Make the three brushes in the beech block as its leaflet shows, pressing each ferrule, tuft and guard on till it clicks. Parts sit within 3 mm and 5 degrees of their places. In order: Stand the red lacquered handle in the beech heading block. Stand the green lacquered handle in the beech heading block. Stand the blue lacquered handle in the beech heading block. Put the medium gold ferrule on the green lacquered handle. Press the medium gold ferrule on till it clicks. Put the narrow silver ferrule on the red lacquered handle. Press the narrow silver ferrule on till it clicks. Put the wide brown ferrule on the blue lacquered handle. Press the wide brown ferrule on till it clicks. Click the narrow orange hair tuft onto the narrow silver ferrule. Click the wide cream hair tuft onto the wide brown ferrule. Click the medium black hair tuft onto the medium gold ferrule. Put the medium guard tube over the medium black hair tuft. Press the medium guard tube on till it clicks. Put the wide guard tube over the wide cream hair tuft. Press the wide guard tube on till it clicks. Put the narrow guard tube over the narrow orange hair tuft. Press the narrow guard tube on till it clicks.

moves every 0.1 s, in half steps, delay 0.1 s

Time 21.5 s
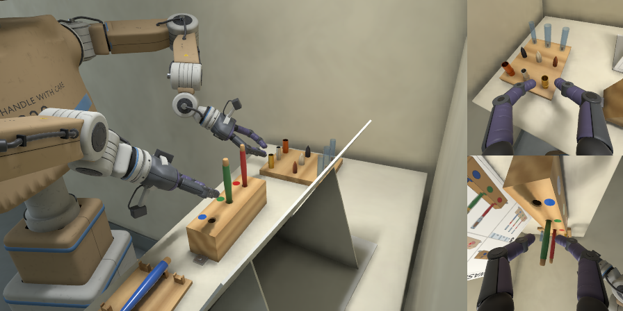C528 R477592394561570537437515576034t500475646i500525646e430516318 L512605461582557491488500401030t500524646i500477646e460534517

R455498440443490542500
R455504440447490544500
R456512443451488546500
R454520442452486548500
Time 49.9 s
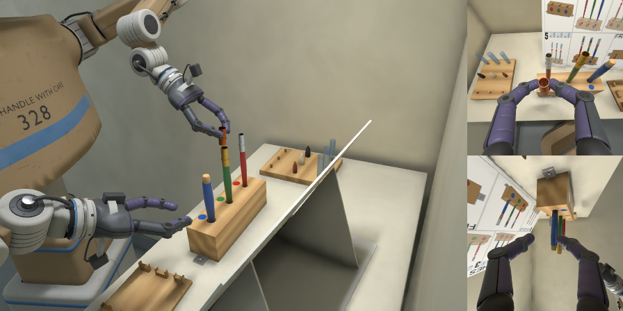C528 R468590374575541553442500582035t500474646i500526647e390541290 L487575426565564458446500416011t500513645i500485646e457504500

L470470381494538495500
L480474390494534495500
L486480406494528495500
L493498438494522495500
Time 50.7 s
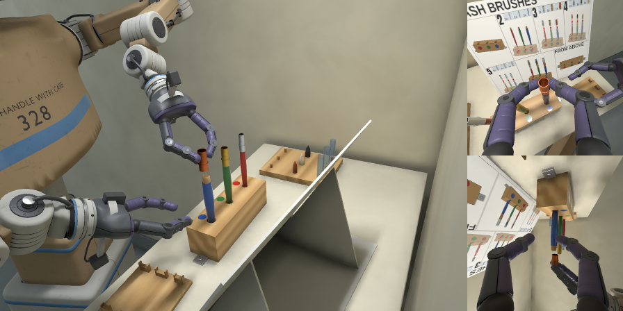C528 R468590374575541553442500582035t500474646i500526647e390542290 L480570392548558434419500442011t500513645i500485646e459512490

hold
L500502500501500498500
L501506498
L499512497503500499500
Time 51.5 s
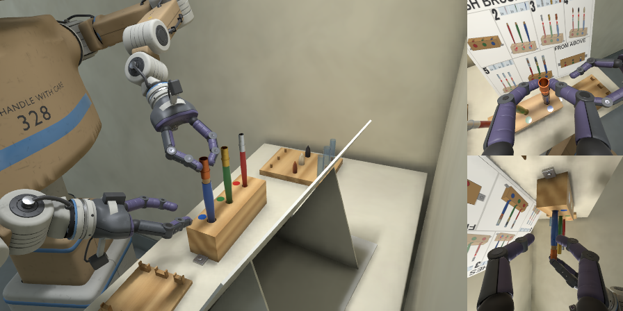C528 R468590374575541553442500582035t500474646i500526647e390542290 L480574391548558434418502443011t500513645i500485646e460515488

hold
hold
L497496501t500494498i500509497
L499494502t500501500i500501500
L498484504t500502500i500498500
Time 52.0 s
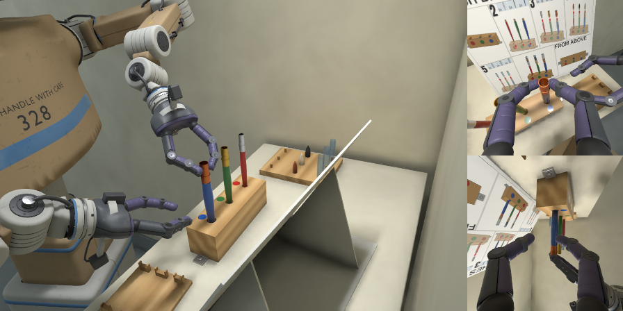C528 R468590374575541553442500582035t500474646i500526647e390542290 L480576391548558434418502443012t500513645i500485646e460516488

L499474506t500502500i500497500
L498470505
L498474505
L498482504t500503500i500501500
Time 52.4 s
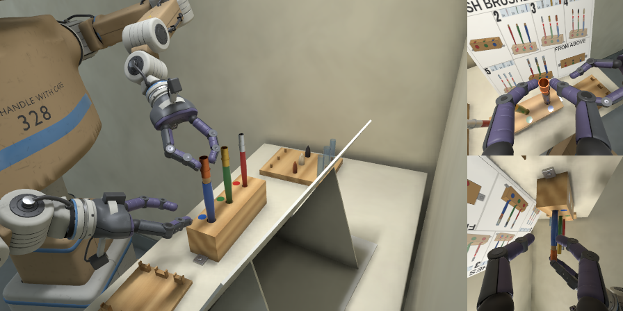C528 R468590374575541553442500582035t500474646i500526647e390542290 L480572391548558434418502443017t500515646i500482646e459514489

Li500500501
Lt500503500
Li500499500
hold
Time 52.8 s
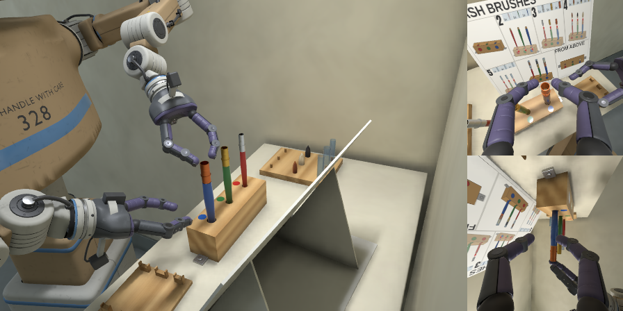C528 R468590374575541553442500582035t500474646i500526647e390542290 L480570391548558434418502443021t500519646i500481647e459512489

Lt500496501i500506500
Li500505500
Lt500495500i500505500
Lt500494500i500506500
Lt500494500
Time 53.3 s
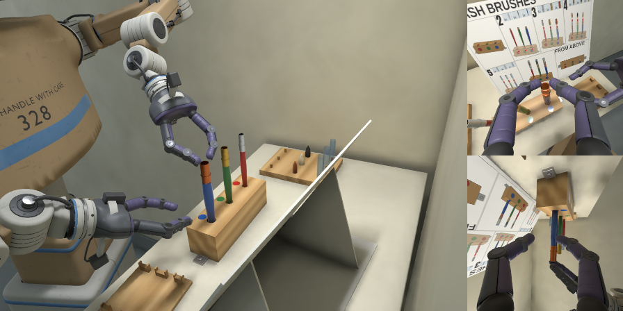C528 R468590374575541553442500582035t500474646i500526647e390542290 L480570391548558434418502443009t500513646i500487647e459512489

Lt500495500i500505500
Lt500494500i500506500
Li500506500
L497498503t500495498i500507497
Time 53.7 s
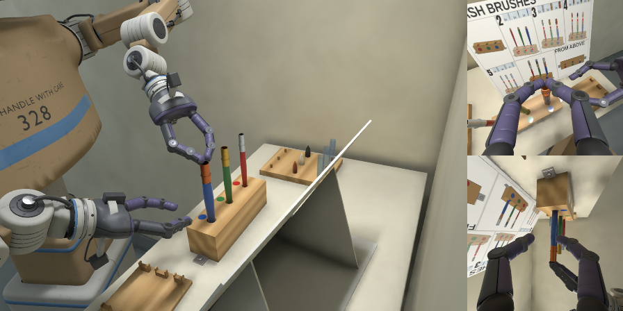C528 R468590374575541553442500582035t500474646i500526647e390542290 L480570391548558434418502443000t500507647i500493648e459512489

L497508503t500494497i500509496
L499520502t500495498i500506497
L499526502i500507497
L498532505t500490496i500514494
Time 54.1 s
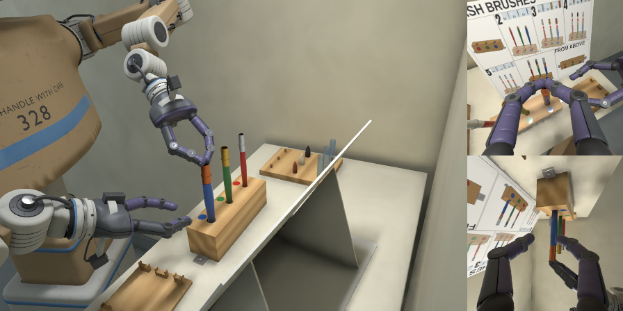C528 R468590374575541553442500582035t500474646i500526647e390541290 L480572391548557434418502442000t500506646i500494646e459513489

L498532505t500484492i500522488
Lt500483491i500524487
hold
hold
L498510505t500484492
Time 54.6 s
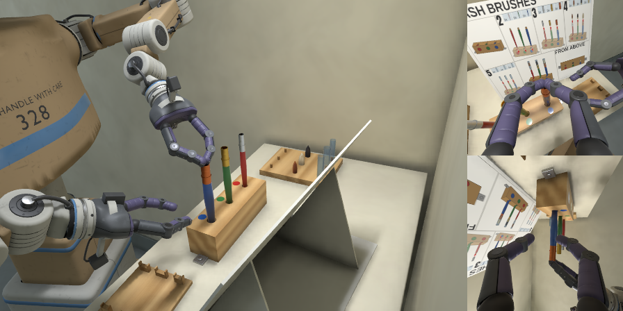C528 R468590374575541553442500582035t500474646i500526647e390542290 L480572391549555433418502442000t500505646i500494646e460515489

L495492506t500492495i500515492e494478499
L487480518t500506499i500497498
L480474535t500516500i500485500
L487484553502494501500t500516501i500484501
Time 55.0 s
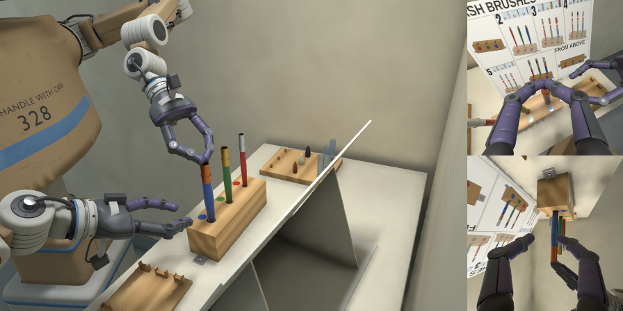C528 R468590374575541553442500582035t500474646i500526647e390542290 L480571392548558434418502443000t500507645i500494645e459511490

L503496565501488503500i500487502
L526510584501482503500
L544520601501476503500
L554530608501472503500
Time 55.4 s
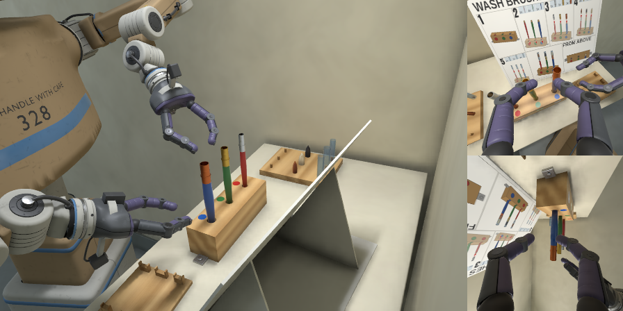C528 R468590374575541553442500582035t500474646i500526647e390541290 L482570408553559439424502435028t500523646i500479646e459510503

L560538610503468503500
L564542601502468501500
L571546596500468500500
L578554590500466500500e497542545
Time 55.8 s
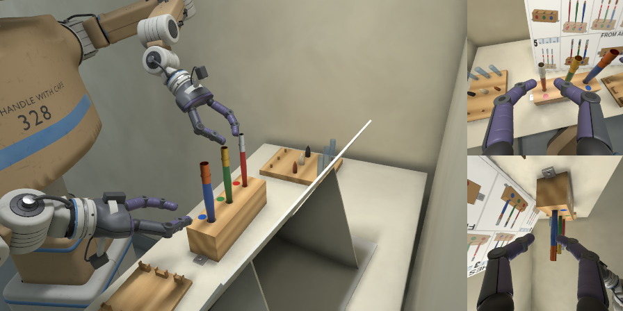C528 R468590374575541553442500582035t500474646i500526647e390541290 L493577427563560451438501422028t500523646i500478647e459514513

L583560584500466500500e499542530
L584564571499468497500
L587568564498468495500
L583566549498470495500
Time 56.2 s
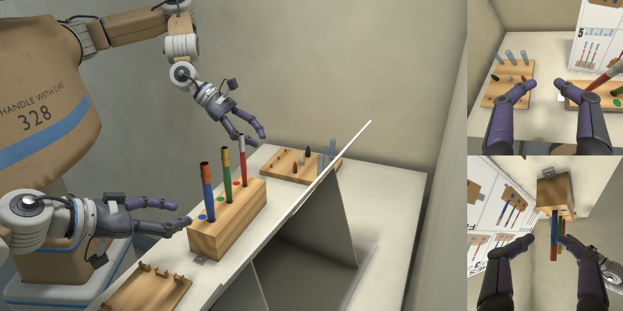C528 R468590374575541553442500582035t500474646i500526647e390541290 L513592447574560468460500408028t500523646i500478647e459526521

L576562536497474497500
L553550519497482497500
L532540508499488497500
L513522499499494497500
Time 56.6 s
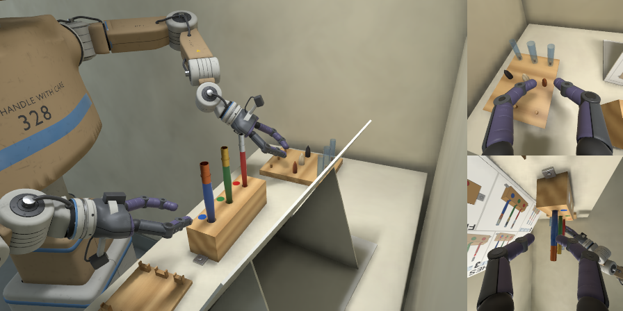C528 R468590374575541553442500582035t500474646i500526647e390541290 L526603454579558480475500403028t500523646i500478647e460533518

L503508499
hold
hold
hold
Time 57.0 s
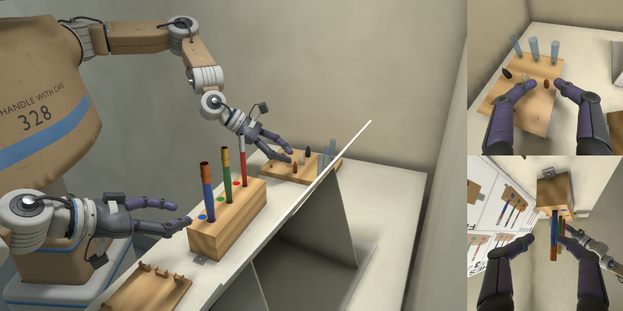C528 R468590374575541553442500582035t500474646i500526647e390541290 L528607453580557482477500403028t500523646i500478647e460536516

hold
L498496499
hold
hold
L499498502
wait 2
L507520499t500494500i500505500
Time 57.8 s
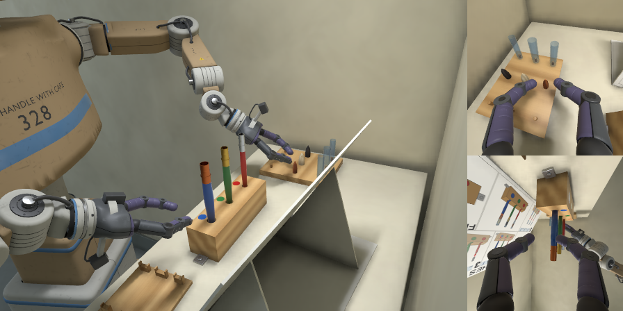C528 R468590374575541553442500582035t500474646i500526647e390541290 L528607453580557481477500403028t500523646i500478647e460536515

L517540497
L518544495t500494500i500505500
L512528497t500494500i500505500
L504514502t500494500i500505500
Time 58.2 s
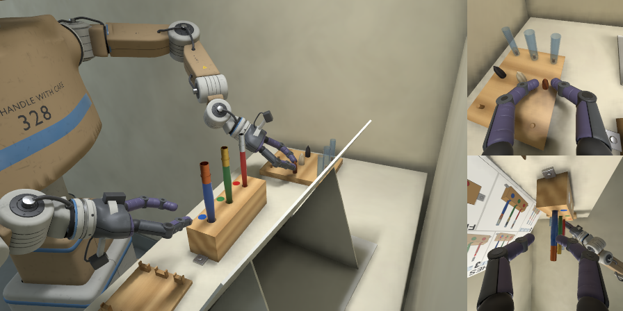C528 R468590374575541553442500582035t500474646i500526647e390542290 L531613452580558482478500403018t500517646i500482647e461540512

L499502502t500494500i500505500
Lt500497500i500505500
L497494501t500494497i500508496
L498478504t500485492i500523488
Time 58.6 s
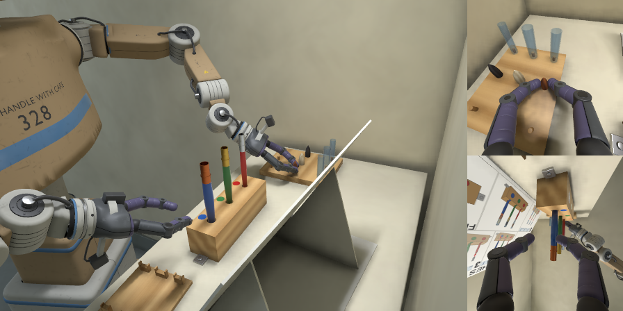C528 R468590374575541553442500582035t500474646i500526647e390541290 L532615452580557481477500403009t500512647i500486647e461541511

L497456501t500476486i500534479
L491442496500502500500t500475485i500536477
L483432488500504500500
L469420477500508500500
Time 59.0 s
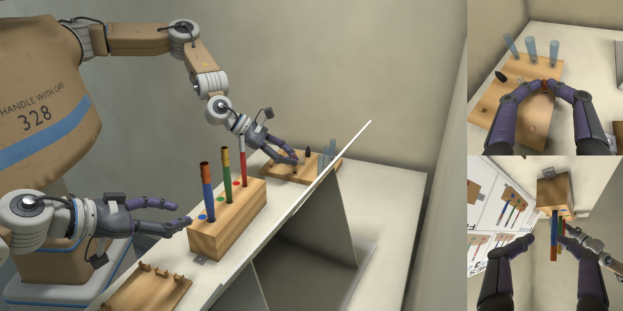C528 R468590374575541553442500582035t500474646i500526647e390541290 L531608451580557481477500403005t500510645i500488646e461537513

L456410462502510501500t500476487
L443400452502514501500
L436398447501516503500
L432400443499516502500
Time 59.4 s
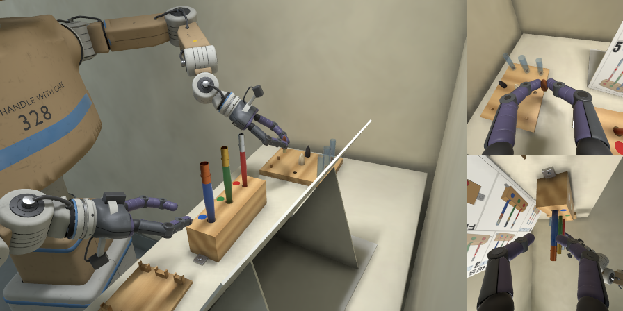C528 R468590374575541553442500582035t500474646i500526647e390542290 L523591444578557475470500405005t500509645i500488646e461527514

L429404439500516500500e495436463
L426410436500518500500e492432455
L426422436502518501500
L433438443502516501500
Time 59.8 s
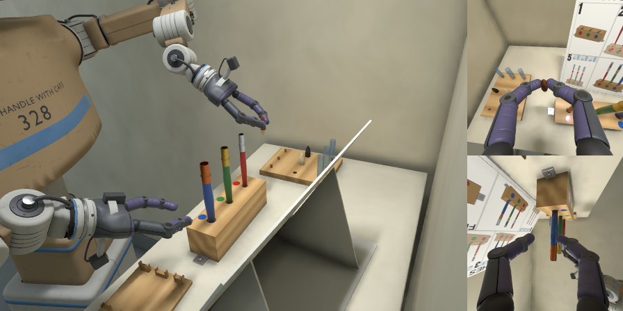C528 R468590374575541553442500582035t500474646i500526647e390542290 L507570430574557464457500410005t500509645i500488646e459511505

L446456458500512500500
L467486476500508500500
L483506488500506500500
L493512497
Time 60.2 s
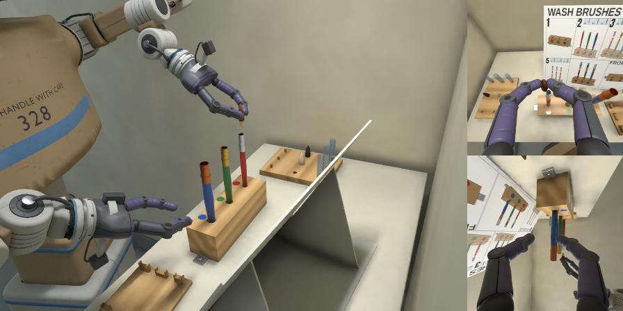C528 R468590374575541553442500582035t500474646i500526647e390542290 L498563421571557459450500414005t500509645i500488646e458507501

hold
hold
hold
L498500499502500501500
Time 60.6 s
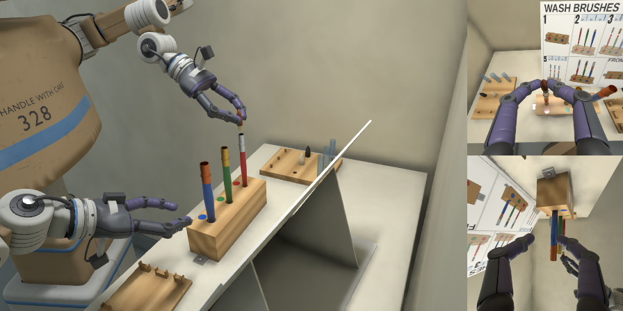C528 R468590374575541553442500582035t500474646i500526647e390542290 L498565421570557458449500414005t500509645i500488646e458508501

L499506497
L499514497502500501500
L500518500
L498520504
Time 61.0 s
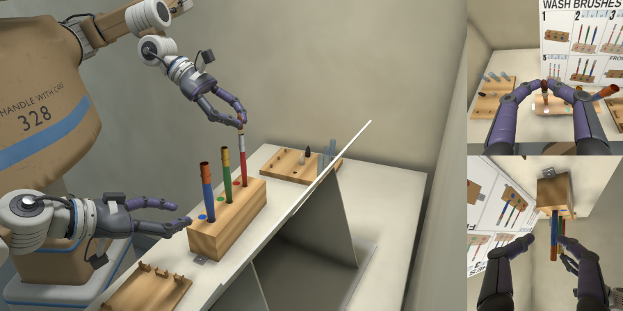C528 R468590374575541553442500582035t500474646i500526647e390542290 L498568420570558459449501414005t500509645i500488646e459510499

L498520505
L497520503
L497522503
L497522503502502501500
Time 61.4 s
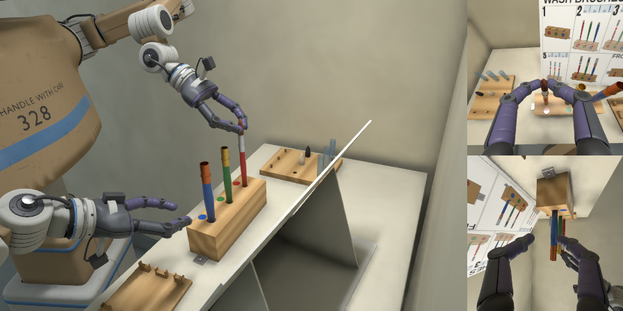C528 R468590374575541553442500582035t500474646i500526647e390542290 L498570420571557459449501414005t500509645i500488645e460512499

hold
hold
hold
L498508504t500481490i500528485
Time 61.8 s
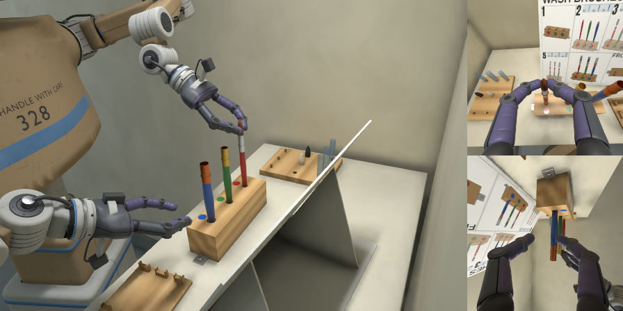C528 R468590374575541553442500582035t500474646i500526647e390542290 L498570420571557458448501414005t500509645i500488645e460512499

L498496505t500493497i500510496
L497482507t500501500i500499500
L497472512500498500500t500503500i500498500
L496474533500494500500t500505500i500496500
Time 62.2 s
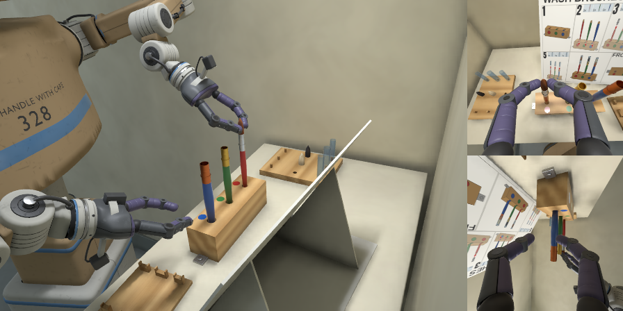C528 R468590374575541553442500582035t500474646i500526647e390542290 L498569421570558459448501414009t500511646i500486646e459511500

L495492559500488500500t500514500i500489500
L504510588499482502500t500513500i500490500e494488543
L517526609499478502500t500509499i500494500e490488555
L533542607500476500500t500502500
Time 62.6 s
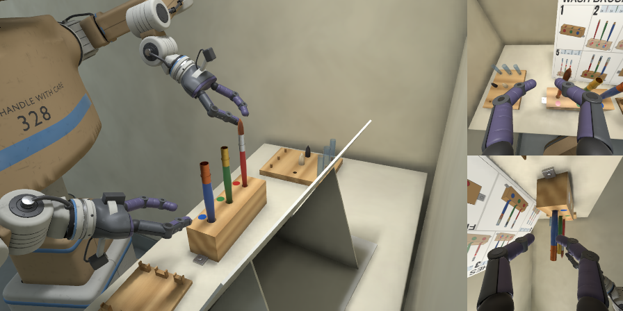C528 R468590374575541553442500582035t500474646i500526647e390542290 L499568434573558465457501410032t500525646i500476646e458508506

L548556597500476500500t500499500
L565566580500478500500i500500501
L574574569500478500500
L580580556498480499500
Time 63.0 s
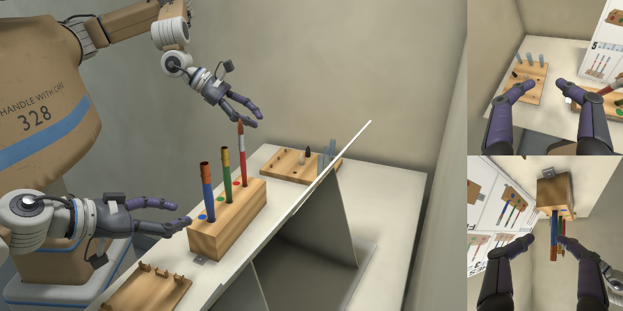C528 R468590374575541553442500582035t500474646i500526647e390542290 L512583455578559479474500403034t500526646i500475647e458518520

L581580543499484497500
L583580535499486497500
L579574525499488497500
L556558512499492497500
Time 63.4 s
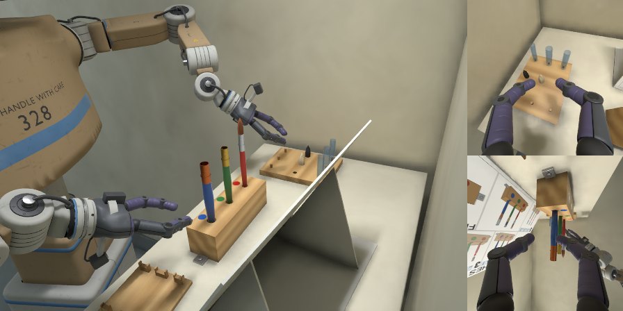C528 R468590374575541553442500582035t500474646i500526647e390542290 L529600463580558488485500401033t500526646i500476647e459530520

L534546502499494497500
L513524499
L503506497
hold
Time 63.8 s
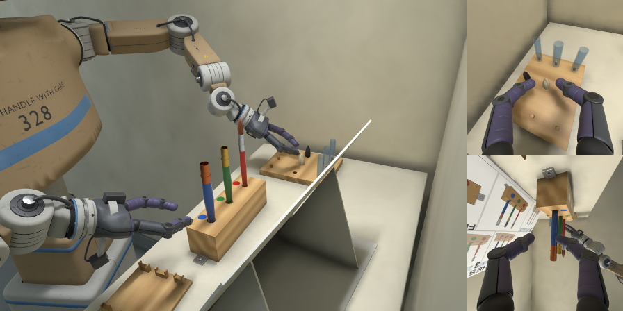C528 R468590374575541553442500582035t500474646i500526647e390542290 L534607464581558491488500401033t500526646i500476647e460535517

hold
L508520497498500499500t500496501i500506500
L517540497
L519542497t500495500i500506499
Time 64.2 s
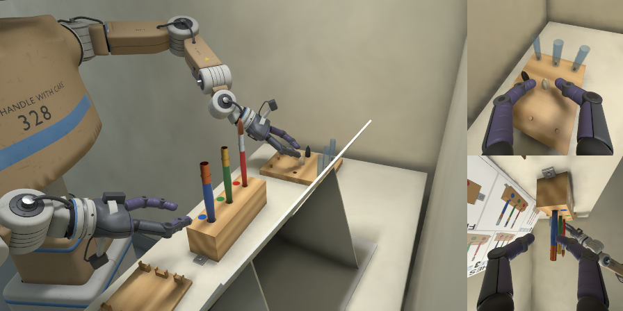C528 R468590374575541553442500582035t500474646i500526647e390542290 L536611463581558490488500401027t500523646i500480647e460538515

L512530499t500494500i500506500
L504514500t500494500i500505500
Lt500495500i500505500
L497496501t500494500i500506500
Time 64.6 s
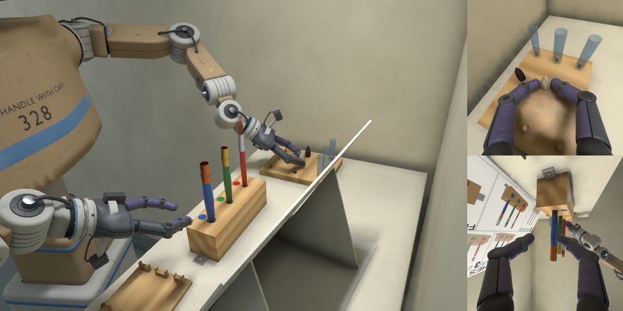C528 R468590374575541553442500582035t500474646i500526647e390542290 L538615463581557490488500401015t500517646i500485647e461540513

L497494501t500495498i500507497
L497478501t500486493i500522489
L496458500t500477487i500534479
L484442497500504500500t500474486i500536477
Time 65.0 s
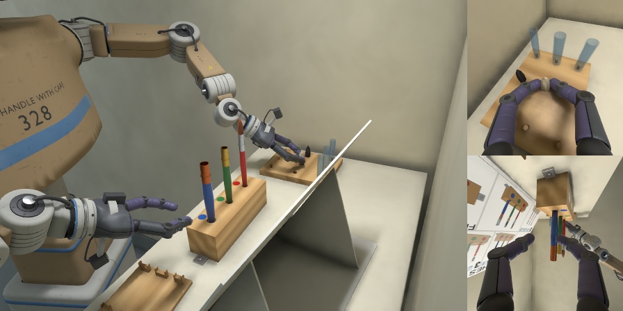C528 R468590374575541553442500582035t500474646i500526647e390542290 L538613462581557490488500401011t500514646i500487646e461540513

L467434490500508500500i500536478
L445428477501514503500
L426426464501518503500
L412422456501522503500
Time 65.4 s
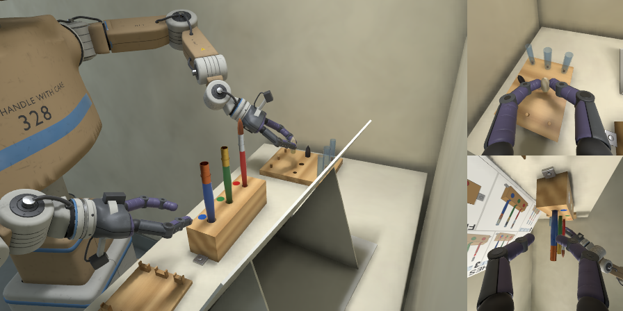C528 R468590374575541553442500582035t500474646i500526647e389542290 L530599459580558484481500402010t500514645i500487646e460532518

L410420451502524505500
L413424445502524505500
L414426437501526503500
L415430431501526503500
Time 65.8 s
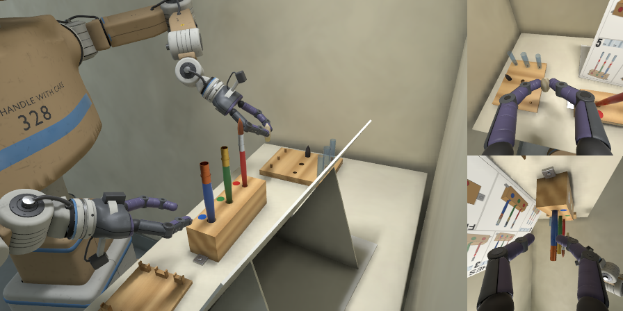C528 R468590374575541553442500582035t500474646i500526647e390542290 L510582445574559469462500408010t500514645i500487646e459519519

L419432426501528503500
L423438419501528503500e495448452
L426444412500530500500e495454447
L432450403500532500500
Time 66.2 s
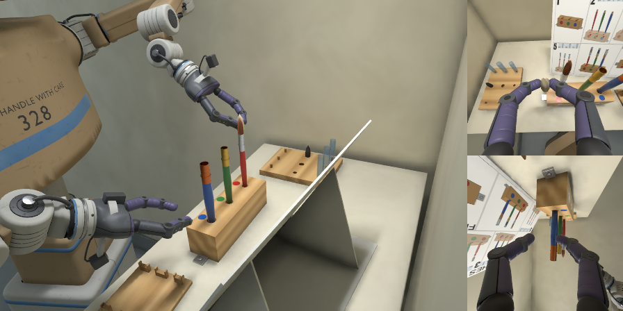C528 R468590374575541553442500582035t500474646i500526647e390542290 L496571430567560457446500416010t500514645i500487646e458510512

L441458398500532500500
L447466390498532499500
L454474389496530498500
L465482398495526498500
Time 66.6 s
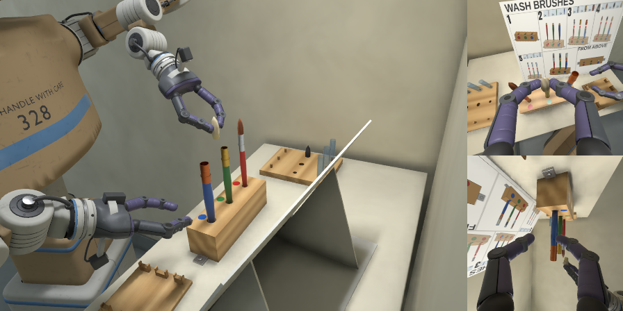C528 R468590374575541553442500582035t500474646i500526647e390541290 L484563408556560443429500430010t500514645i500487646e457505500

L474490416496524498500
L487504446496518498500
L494518475496514498500
L497516492
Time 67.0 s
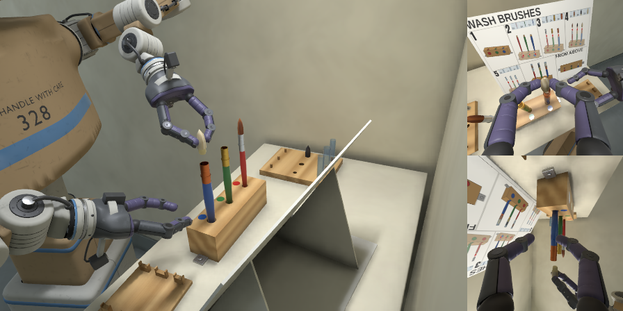C528 R468590374575541553442500582035t500474646i500526647e390541290 L480564392547558434419500442010t500514645i500487646e458509491

hold
hold
hold
hold
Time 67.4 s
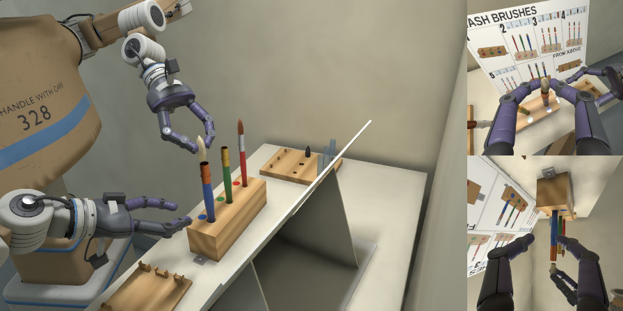C528 R468590374575541553442500582035t500474646i500526647e390541290 L480565391547558433418500443010t500514645i500487646e459510491

hold
L499498506
hold
hold
hold
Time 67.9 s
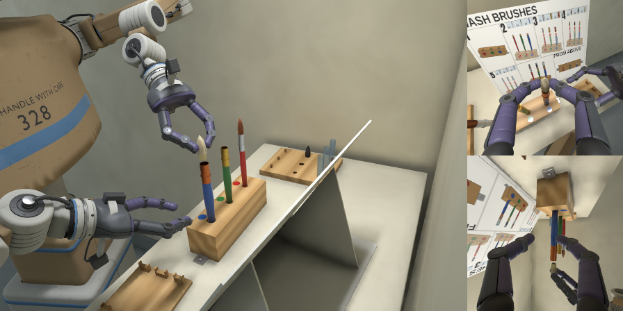C528 R468590374575541553442500582035t500474646i500526647e390541290 L480565392547558433418500443010t500514645i500487646e459511491

L498506504
L501516503498500499500
L501522503
L499524502
L497526503
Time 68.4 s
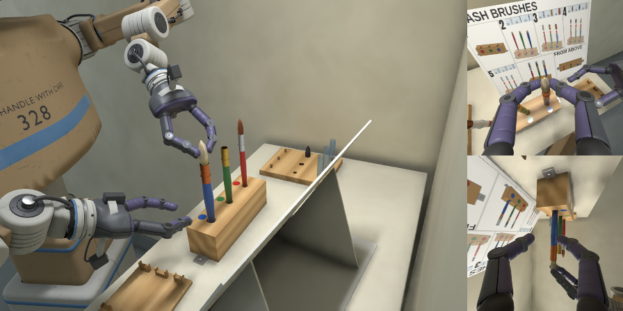C528 R468590374575541553442500582035t500474646i500526647e390541290 L480568392547557433418500443010t500514645i500487646e460514491

L497526503
L498522505
L498520504
hold
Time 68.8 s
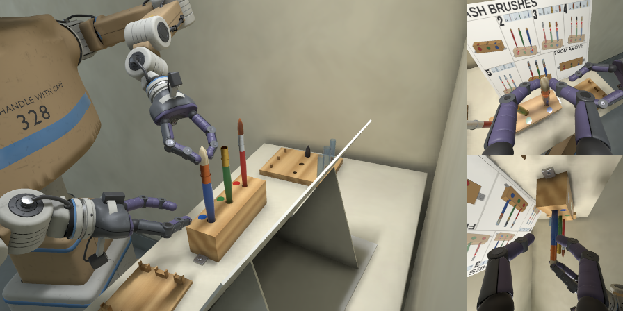C528 R468590374575541553442500582035t500474646i500526647e390541290 L480570392548556432418499442010t500513645i500487646e460516492

hold
hold
L498508505t500481491i500529485
L497498507t500493497i500511496
